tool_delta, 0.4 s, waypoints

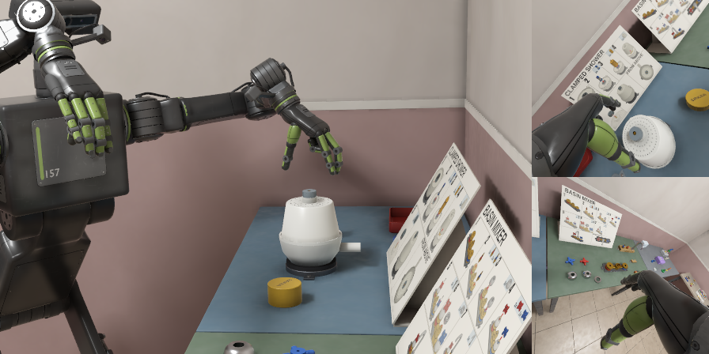R -298 211 1264, 0 100 0, 63 0 -78, 96, tips 15 -12 123, 21 106 124, 4 106 125, -13 107 122, -28 104 102. L 83 352 1680, 0 100 0, -87 0 49, 96, tips 15 12 123, 23 -106 124, 6 -106 125, -10 -40 66, -21 -39 60. Base. Camera 586, -1 22 98, 100 4 0

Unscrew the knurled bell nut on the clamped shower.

R500500500500500500500 L499501507499500573500t500500500i500500500m500500500r500500500l500500500 B500500500
